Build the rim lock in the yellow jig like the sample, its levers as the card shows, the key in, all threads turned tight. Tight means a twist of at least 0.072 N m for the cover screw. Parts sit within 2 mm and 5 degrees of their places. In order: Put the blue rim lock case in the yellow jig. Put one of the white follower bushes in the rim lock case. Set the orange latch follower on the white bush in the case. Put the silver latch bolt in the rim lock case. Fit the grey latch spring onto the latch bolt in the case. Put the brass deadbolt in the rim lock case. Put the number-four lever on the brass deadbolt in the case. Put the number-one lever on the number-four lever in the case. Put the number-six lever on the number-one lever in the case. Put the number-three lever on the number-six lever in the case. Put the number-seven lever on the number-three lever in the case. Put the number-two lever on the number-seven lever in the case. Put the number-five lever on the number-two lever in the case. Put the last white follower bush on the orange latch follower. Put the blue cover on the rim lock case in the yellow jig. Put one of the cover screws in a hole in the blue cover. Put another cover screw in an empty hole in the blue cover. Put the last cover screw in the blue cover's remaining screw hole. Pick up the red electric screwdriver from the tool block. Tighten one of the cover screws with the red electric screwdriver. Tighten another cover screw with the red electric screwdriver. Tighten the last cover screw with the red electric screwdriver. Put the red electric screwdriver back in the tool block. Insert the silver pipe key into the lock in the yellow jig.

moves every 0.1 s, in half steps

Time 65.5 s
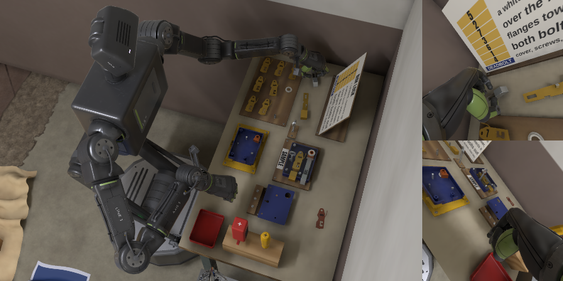C562 R480915421500600500600500509000t521544580i518547624m506544574r490540566l478539560e415868354 L569931546501600501400501495010t518471607i518435608m506456574r490460566l479461559e469895554

hold
R499500498 L504508499t499504500i499496500
L507518499498500501500
L504520499
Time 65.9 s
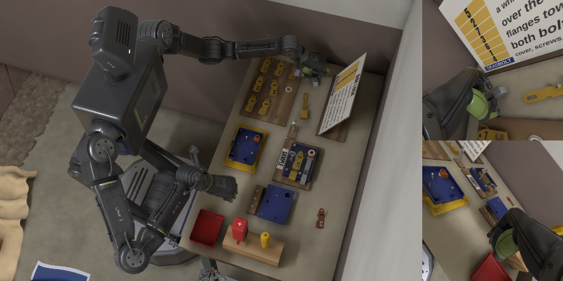C562 R480915421500600500600500509000t521544580i518547624m506544574r490540566l478539560e415868354 L570934546500600501400500495014t517473607i517432608m506456574r490460566l479461559e470895554

R497498500 L502518499
hold
L498500501
hold
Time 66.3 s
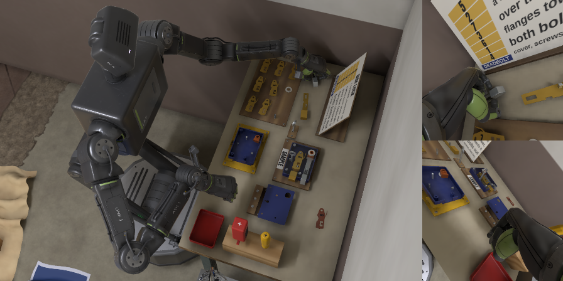C562 R480915421500600500600500509000t521544580i518547624m506544574r490540566l478539560e415868354 L570936546500600501400500495015t517474607i517431608m506456574r490460566l479461559e470895553

hold
Lt501494500i501507500
Lt501494499i501503499
Lt501492497i501508496m500500498r500500498l500499499
Lt500494500i500505500m500500501r500500501l500500501
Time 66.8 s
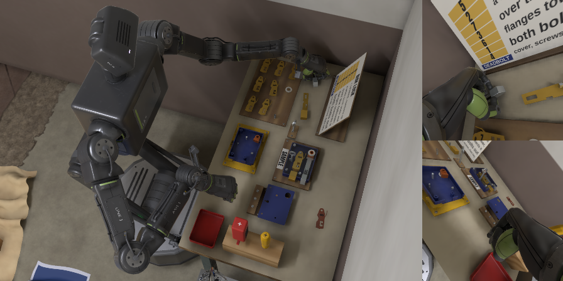C562 R480915421500600500600500509000t521544580i518547624m506544574r490540566l478539560e415868354 L570936546500600501400500495008t518469606i518436607m506456573r490460566l479461559e470895553

Lt500497501i500504501r500500501
Lt500502500i500502500m500500501r500500501l501500500
Lt501495495i502509494m500500497r500500497l501500498
Lt502487491i503515490
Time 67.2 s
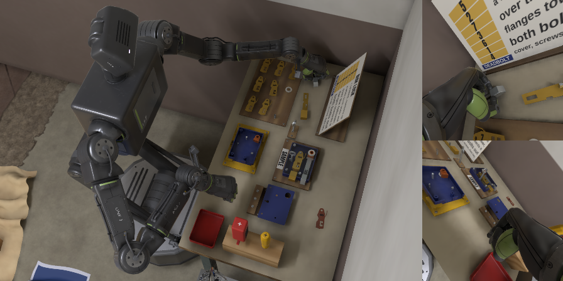C562 R480915421500600500600500509000t521544580i518547624m506544574r490540566l478539560e415868354 L570936547500600501400500495005t518468606i518439607m507457573r490460566l479461559e470895553

L499494498t502485492m500500497r500500497l501500497
L497480500t502482491i504517491m500500497r500500497
L496466498m500500497r500500497l501500497
L491462489500502500500t501482490i504518490m500500497r500500497
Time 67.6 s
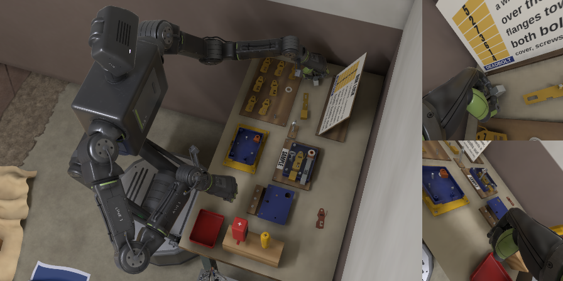C562 R480915421500600500600500509000t521544580i518547624m506544574r490540566l478539560e415868354 L570933546500600501400500495004t519468606i518440607m507456569r490460562l480461556e470895554

L483462478500504500500t501482490i504517490m500500497r500500497l500500498
L467460460500506500500t501483491i504516490m500500497l500500498
L451460441500508500500t500484492i503515491m500500497r500499497l500500498
L442464431502510499500t500485492m500500497l500499498
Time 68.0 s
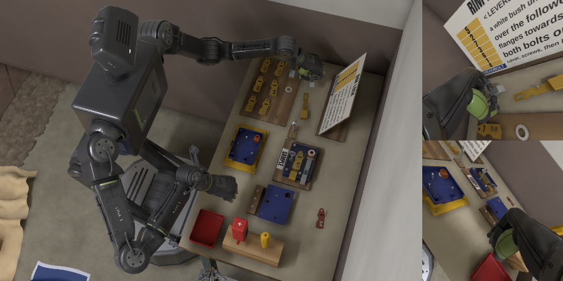C562 R480915421499600500600500509000t521544580i518547624m506544574r490540566l478539560e415868354 L564925538500600501400500499004t518468606i518440608m507456565r490460559l479461553e467897554

L440466428503510500500i503514492m500499498
L438468424501510502500t502486493m500499498r499499499
L439470421500510500500t502487493i500513492m500499499l500499499
L437476422500510500500r499499499
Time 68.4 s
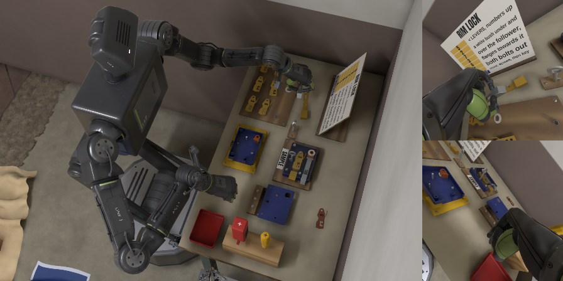C562 R480915421499600500600500509000t521544580i518547624m506544574r490540566l478539560e415868354 L551919521501600502400501507004t518467606i522440608m507455563r490459557l479460552e462901551

L438478424501510502500t501488493r500499499l500499499
L437480422501510502500t501488494l500499499
L437482422500510500500r500498499
L436486421500510500500i498512492
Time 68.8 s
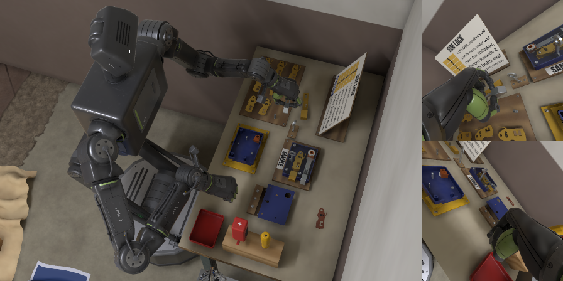C562 R480915421500600500600500509000t521544580i518547624m506544574r490540566l478539560e415868354 L538915504501600503401501514004t518467606i522440608m507455563r490458556l478458551e459904545

L436490421500510500500
L437494422500510500500t502489495i500512493
L437496422501510502500
L436500423501510502500
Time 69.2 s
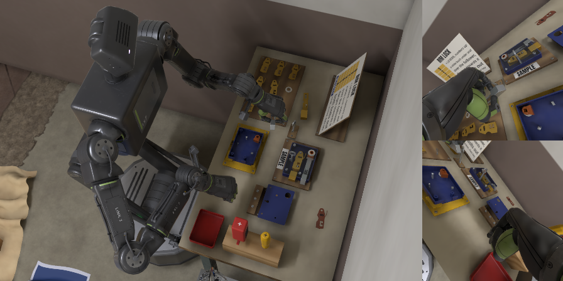C562 R480915421500600500600500509000t521544580i518547624m506544574r490540566l478539560e415868354 L524914486502600504402501522005t519467607i519440608m507455563r490457556l478458551e456907536

L437504422500510500500e492506473
L438512424500512500500e498502483
L442518428500510500500t501489494e504500486
L446526435498508501500e505500490
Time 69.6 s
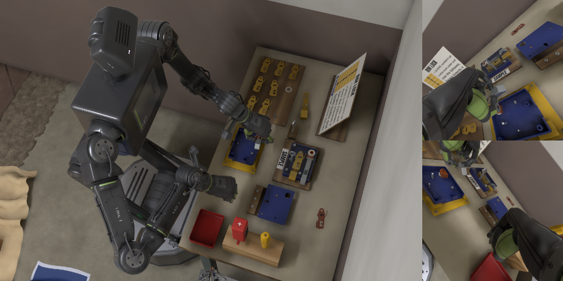C562 R480915421500600500600500509000t521544580i518547624m506544574r490540566l478539560e415868354 L512917470502600504404501529005t519467607i520440608m507455563r490457556l478458551e455908531

L455528449498508501500e507498496
L468526464500506500500e513496502
L479522476500504500500e507498502
L488512489
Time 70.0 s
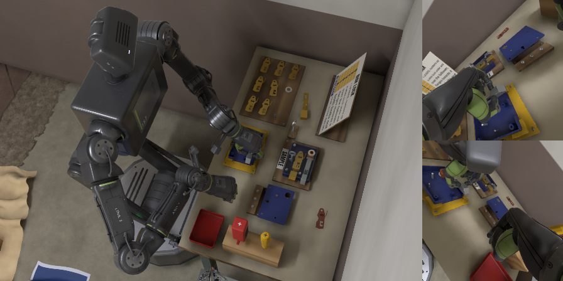C562 R480915421500600500600500509000t521544580i518547624m506544574r490540566l478539560e415869354 L504924459502600504406501533005t519467606i520440608m507455563r490457556l478458551e456908531

hold
hold
hold
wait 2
L501498504
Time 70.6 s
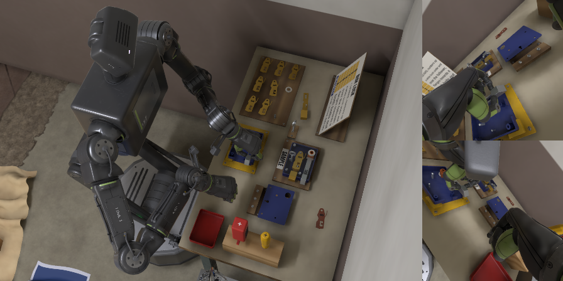C562 R480915421500600500600500509000t521544580i518547624m506544574r490540566l478539560e415868354 L503924459502600504406501534005t519467606i520440608m507455563r490457556l478458551e456908531

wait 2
L498496501
hold
L498498501
L498506507503502497500
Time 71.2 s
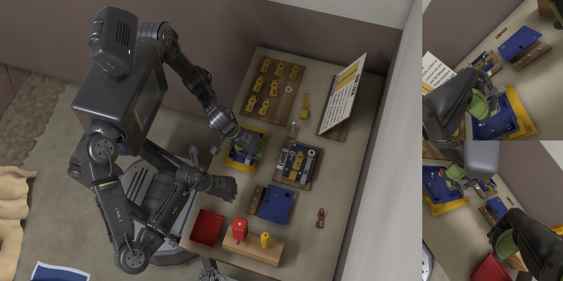C562 R480915421500600500600500509000t521544580i518547624m506544574r490540566l478539560e415868354 L504924459502600504406501534005t519467606i520440608m507455563r490457556l478458551e456908531

L498516510505504496500
L499516508
L500514506
L500510503
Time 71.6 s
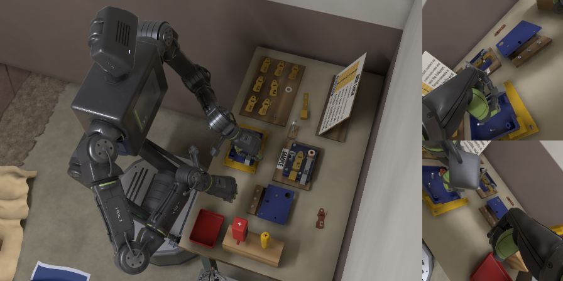C562 R480915421500600500600500509000t521544580i518547624m506544574r490540566l478539560e415869354 L504928460504600506406501535005t519467606i520440608m507455563r490457556l478458551e455908533

L500508503
L500504503
L500502503
L498500504
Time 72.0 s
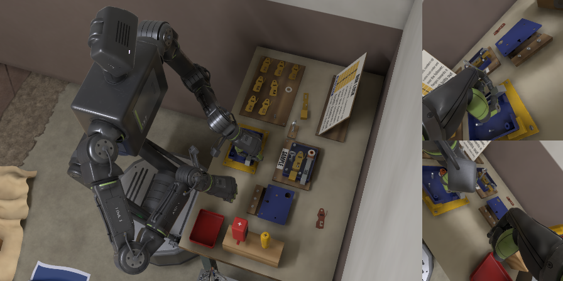C562 R480915421500600500600500509000t521544580i518547624m506544574r490540566l478539560e415868354 L504930461504600506406501535005t519467606i520440608m507455563r490457556l478458551e454908534

L498500504497500500500
hold
L498500504
hold
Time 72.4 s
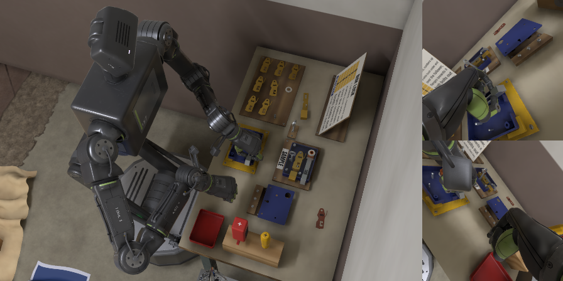C562 R480915421500600500600500509000t521544580i518547624m506544574r490540566l478539560e415868354 L504930461504600505406502535005t519467606i520440608m507455563r490457556l478458551e454908535

L500502503498500501500
L503504503498502501500
L503504503
L500500503
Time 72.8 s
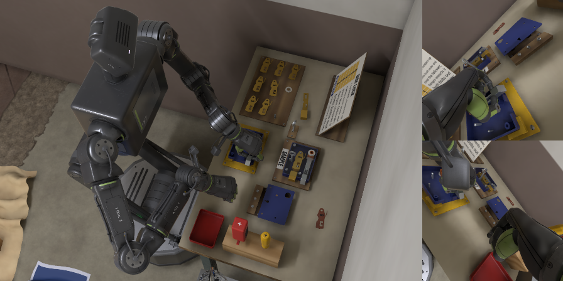C562 R480915421500600500600500509000t521544580i518547624m506544574r490540566l478539560e415869354 L504931461503600504407501536005t519467606i520440608m507455563r490457556l478458551e454908536

L497500503497498500500t502489495i501512492
L495500504497496500500
L495500504500496500500
L498498501
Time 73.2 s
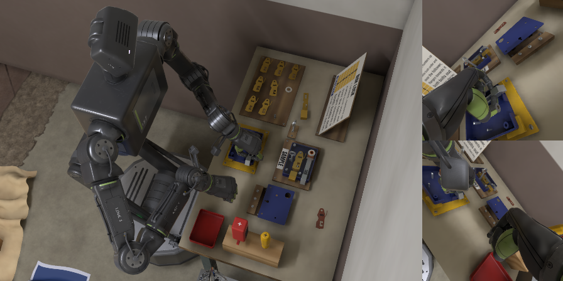C562 R480915421500600500600500509000t521544580i518547624m506544574r490540566l478539560e415869354 L504931462503600504406502534005t519468606i520440608m507455563r490457556l478458551e453908536

L500500500500502500500
L500500500500504500500
L501498502500504500500
hold
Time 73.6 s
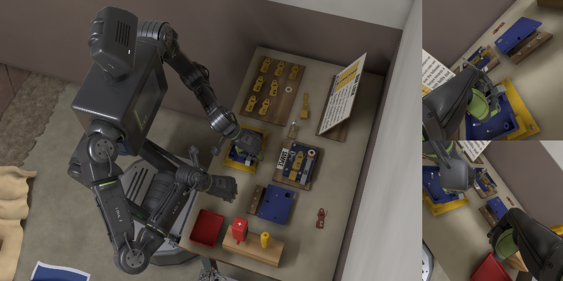C562 R480915421500600500600500509000t521544580i518547624m506544574r490540566l478539560e415869354 L504932461503600504407501536005t519468607i520440608m507455563r490457556l478458551e453908536

L498496501499498498500
hold
hold
hold
L498498501t501494497i500506496
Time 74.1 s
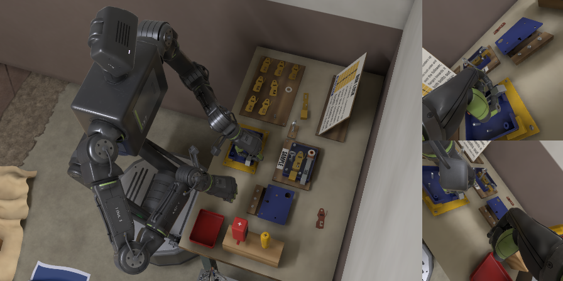C562 R480915421500600500600500509000t521544580i518547624m506544574r490540566l478539560e415869354 L504932461503600503406502535005t519468607i520440608m507455563r490457556l478458551e453908536

Lt501500500i500501500
Lt500502500i500498500
L498498501t500505501i501496500
Lt499504500i500496500
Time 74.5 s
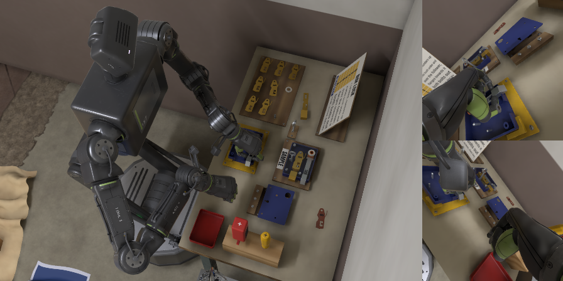C562 R480915421500600500600500509000t521544580i518547624m506544574r490540566l478539560e415868354 L504932461503600503406502535008t519470607i520438608m507455563r490457556l478458551e453908536

Lm500501502r500501502l500501501
Lt499500499i498498500m500501506r500502504l500501504
Lm500502507r500504505l501502506
L498490501t499500500m500501507r500502506l500501504
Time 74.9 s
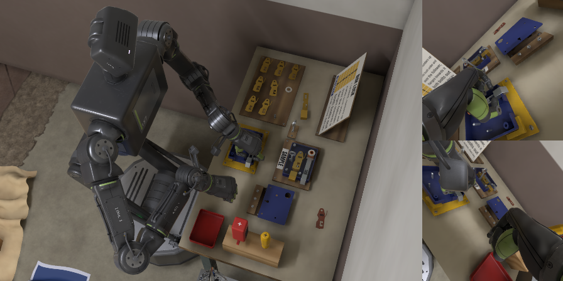C562 R480915421500600500600500509000t521544580i518547624m506544574r490540566l478539560e415869354 L504932461503600503406502535011t518472606i518435608m507457568r490459559l478460554e453908536

L498476501t499500500i499500500m500500506r500500504l500500502
L498468501r500499503l500500502
L498468501r500500502
L498476501r500500502
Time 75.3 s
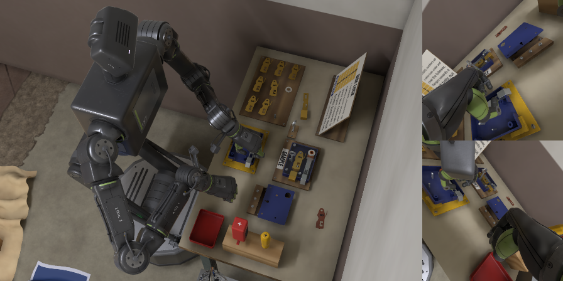C562 R480915421500600500600500509000t521544580i518547624m506544574r490540566l478539560e415869354 L504926461504600503406502535011t518472606i518435608m507457574r490459564l478460557e454908535

L498488501r500500502l501500502
hold
hold
Ll500501501
Lt500502504i499496506
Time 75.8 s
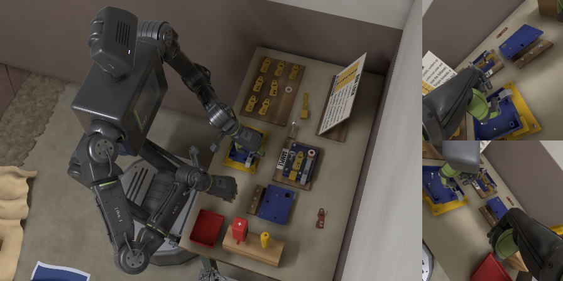C562 R480915421500600500600500509000t521544580i518547624m506544574r490540566l478539560e415869354 L504925461503600503406502535011t518472607i517434608m507457574r490459566l479461559e455908534

Lt500513514i497484515
Lt500525517i498469516
Lt499534512i499466508
Lt500527504i501478501
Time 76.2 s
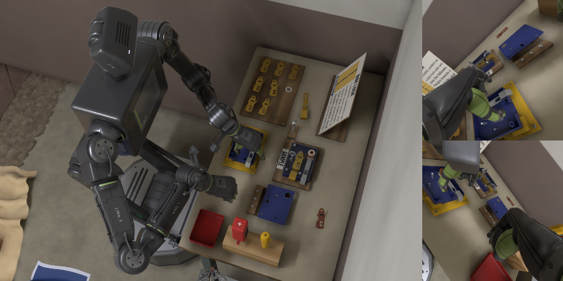C562 R480915421500600500600500509000t521544580i518547624m506544574r490540566l478539560e415869354 L504925461503600503406502535058t517501624i515400625m507457574r490459566l478461560e455908534

Lt499515500i501490499
Lt498507499
Li500499500
L500498503
hold
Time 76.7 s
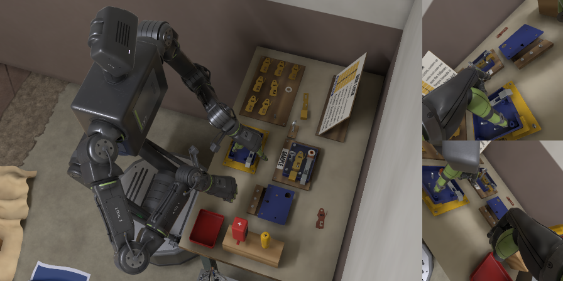C562 R480915421500600500600500509000t521544580i518547624m506544574r490540566l478539560e415869354 L504925461503600503406502535072t515512623i515394624m507457574r490459566l478461560e455908534

L501496504500502500500t500490502i500506502
L510490521500512500500t500483502i500512502
L523484541498522501500t500485501
L532482557500530503500t500489500i500511500
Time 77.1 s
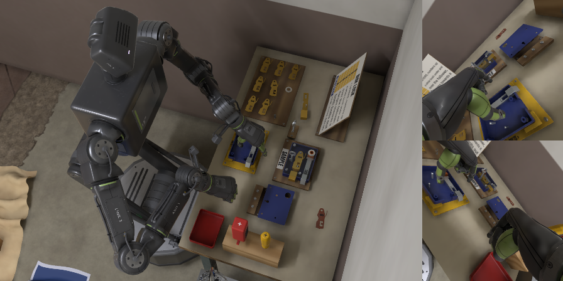C562 R480915421500600500600500509000t521544580i518547624m506544574r490540566l478539560e415869354 L507923467503600503411501546050t515496625i516406626m507457574r490459566l478461560e457906540

L535484565500534503500t500491499i500510499
L537488566498536501500t500488500i500510500e527454591
L535492568498536501500t500487500i500511500
L537496566498536501500t500489500i500512500
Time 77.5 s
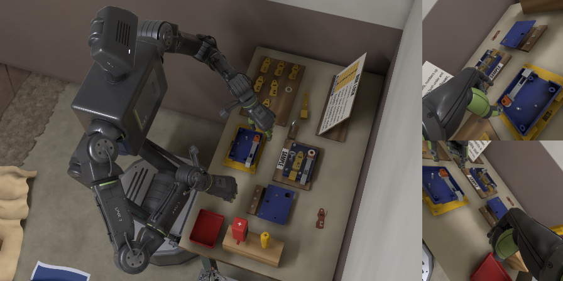C562 R480915421500600500600500509000t521544580i518547624m506544574r490540566l478539560e415868354 L515921482502600502427500568030t515483625i516419626m507457574r490459566l478461560e462897559

L535502565498536501500t500491500i500512500
L537506566500536503500t500492500i500512500
L535510565500536503500t500491500i500510500
L534512563498536501500t500494498i500508498l501500499
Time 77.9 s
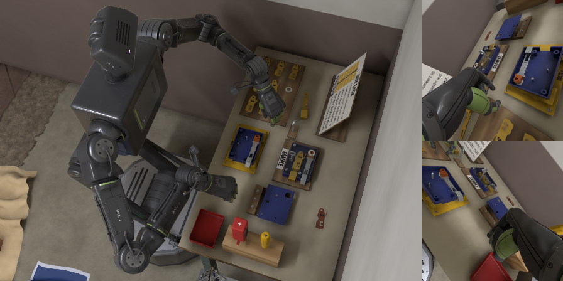C562 R480915421500600500600500509000t521544580i518547624m506544574r490540566l478539560e415868354 L524923496501600502449499586013t515473625i516433626m507457574r490459566l478461560e465885574

L532516557500534500500t500497500i500504500l501500500
L527514546500526500500t501492498i501509498r500500499l500500499
L518512532500520500500t502482495i503519494m500500497r500500497l500500498
L507506517t500498500i500502500m499500500r500501500l500499500
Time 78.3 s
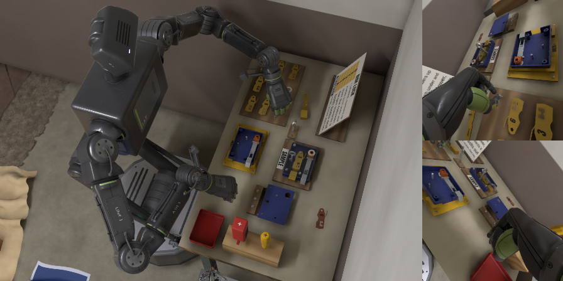C562 R480915421500600500600500509000t521544580i518547624m506544574r490540566l478539560e415868354 L529926506501600501465499594000t517461621i517448622m507457572r490459564l479461558e466879578

L500500506500504500500t499506502i498492502r500500501l500500501
Lm500500502r500500502
hold
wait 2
L497498497
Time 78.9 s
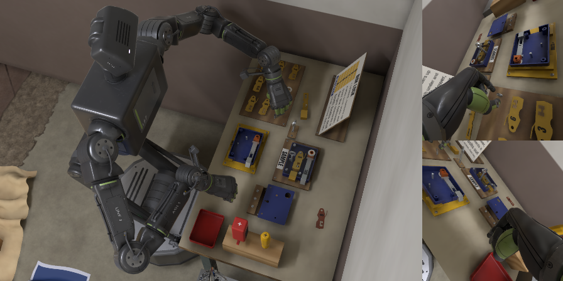C562 R480915421500600500600500509000t521544580i518547624m506544574r490540566l478539560e415868354 L529926506501600501466499594009t515470624i515436625m507457574r490460566l478461560e467879578

L496498495
hold
hold
hold
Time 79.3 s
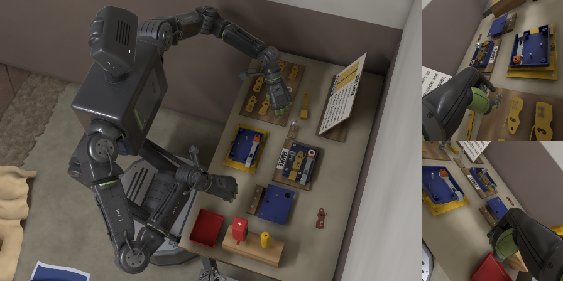C562 R480915421500600500600500509000t521544580i518547624m506544574r490540566l478539560e415868354 L529926506501600501466499594009t515471625i515436625m507457574r490460566l478461560e467879578

L499508496
L501518492
L500520494
L499516498
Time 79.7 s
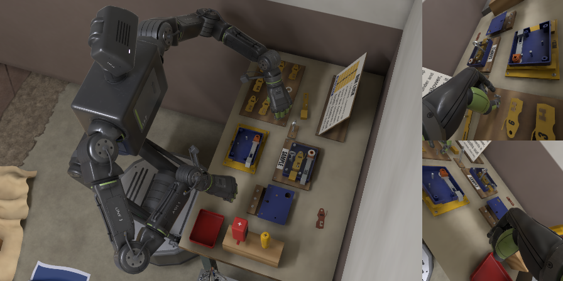C562 R480915421500600500600500509000t521544580i518547624m506544574r490540566l478539560e415868354 L529930504500600501466499594009t515471625i515436625m507457574r490460566l478461560e467881577

L497508500
hold
hold
L500498500
L501498502
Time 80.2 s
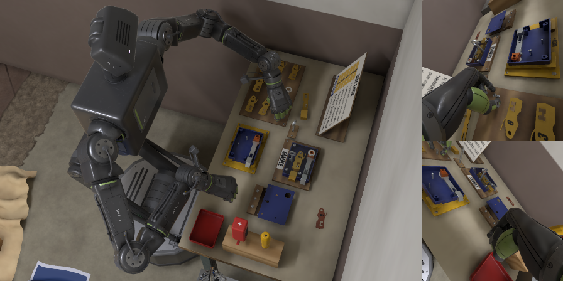C562 R480915421500600500600500509000t521544580i518547624m506544574r490540566l478539560e415868354 L529931505501600501466499594009t515471625i515436625m507457574r490460566l478461560e466881576

hold
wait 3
Lt500494500i501504500
hold
Lt500494500
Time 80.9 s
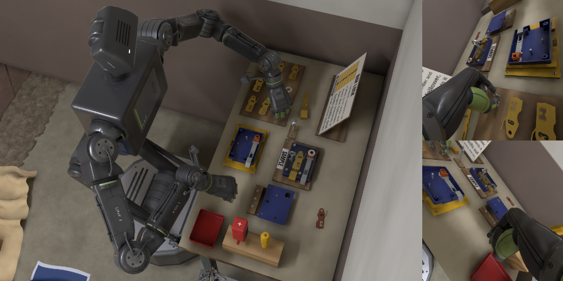C562 R480915421500600500600500509000t521544580i518547624m506544574r490540566l478539560e415868354 L529931505501600501466499594004t515467625i516439625m507457574r490460566l478461560e466881576

Lt500495500i500504500
Lt500495500
Lt500495500i500504501
Lt500499500i500501500
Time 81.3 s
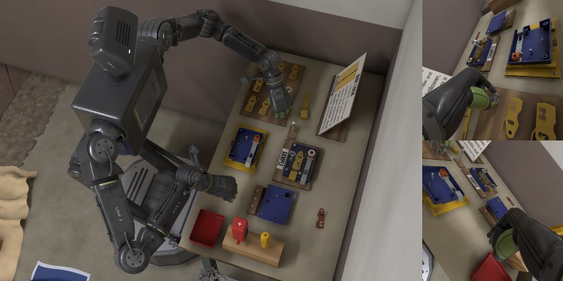C562 R480915421500600500600500509000t521544580i518547624m506544574r490540566l478539560e415868354 L529931505501600501466499594000t515462625i516441626m507457574r490460566l478461560e466881576

Lt500498499i501503499m500500499r500500499l501500499
Lm500500498r500500498l501499498
Lt500494499i501506499m500500497r500500497
Li500505499l500499498
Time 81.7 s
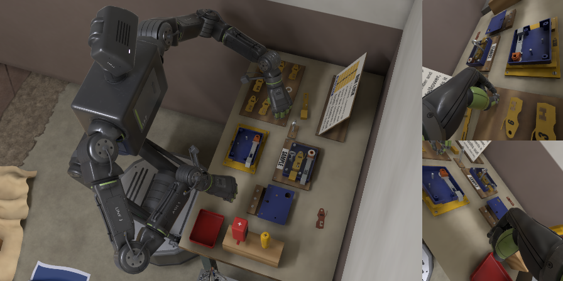C562 R480915421500600500600500509000t521544580i518547624m506544574r490540566l478539560e415868354 L529931505501600501466499594000t515462625i516442626m507457572r490460564l479460558e466881576

hold
hold
L497484497
L495470494500502500500
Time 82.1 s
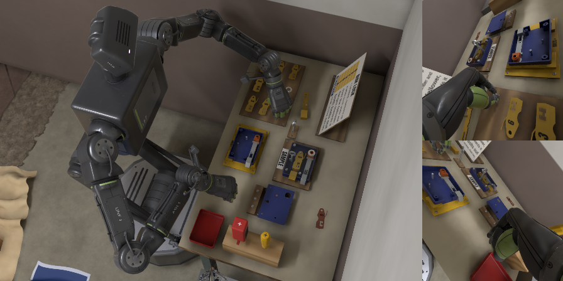C562 R480915421500600500600500509000t521544580i518547624m506544574r490540566l478539560e415868354 L529929504501600501466499594000t515462625i516443626m507457571r490460563l479460557e467881576

L484464479502512499500
L473466460500522500500
L464470444500530500500
L459472435500534500500
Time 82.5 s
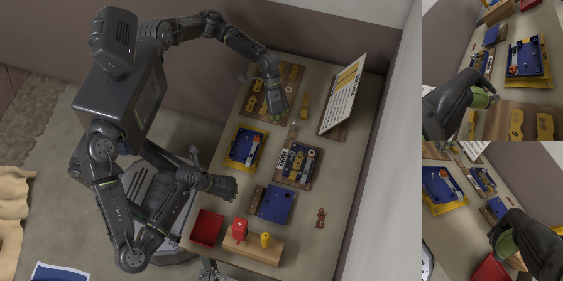C562 R480915421500600500600500509000t521544580i518547624m506544574r490540566l478539560e415868354 L525923497501600501480499598000t515461625i516443626m507457571r490460563l479460557e470881574

L455476430500534500500
L452482430500534500500
L452488430500536500500
L454496429498536501500
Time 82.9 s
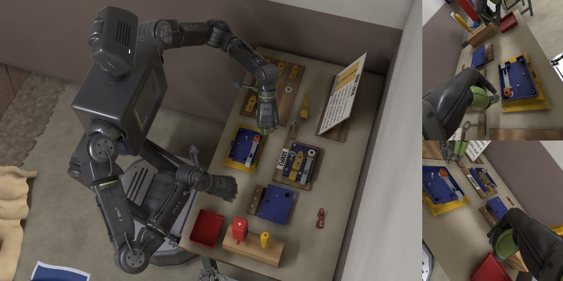C562 R480915421500600500600500509000t521544580i518547624m506544574r490540566l478539560e415868354 L515919481502600502507498600000t515461625i516443626m507457571r490460563l479460557e477884564

L455504430498534501500
L457510436500532500500
L467514450500524500500
L475518466500518500500
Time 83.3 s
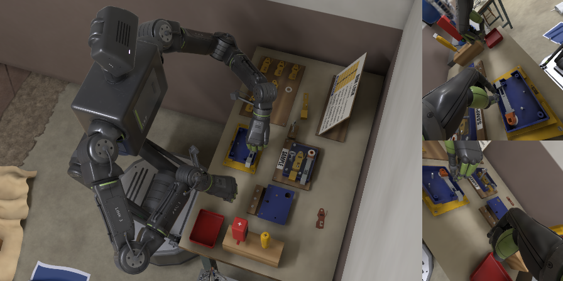C562 R480915421500600500600500509000t521544580i518547624m506544574r490540566l478539560e415868354 L507922467501600501530498595000t515461625i516443626m507457571r490460563l479460557e481888552

L487524485
L495526497
L498516501
hold
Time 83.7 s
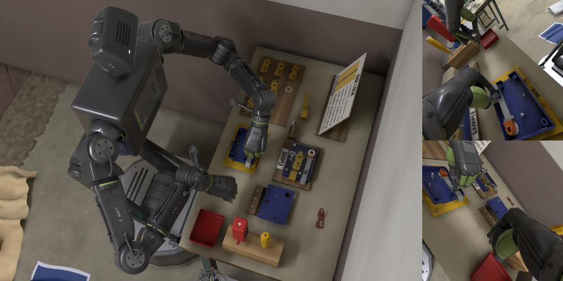C562 R480915421500600500600500509000t521544580i518547624m506544574r490540566l478539560e415868354 L505927465501600501534498594000t515461625i516443626m507457571r490460563l479460557e480889550

hold
hold
L498498501t502494498m500500499
L500498503
hold
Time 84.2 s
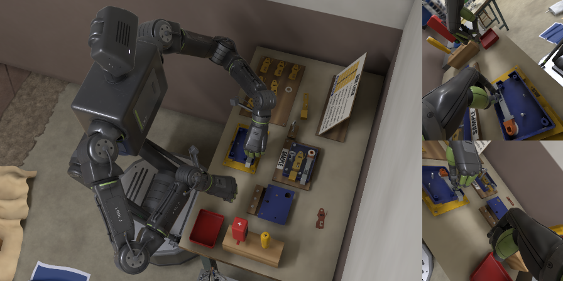C562 R480915421500600500600500509000t521544580i518547624m506544574r490540566l478539560e415868354 L505927465501600501534498594000t516461625i516442626m507456570r490460563l479460557e480889550

hold
Lt500495499
hold
hold
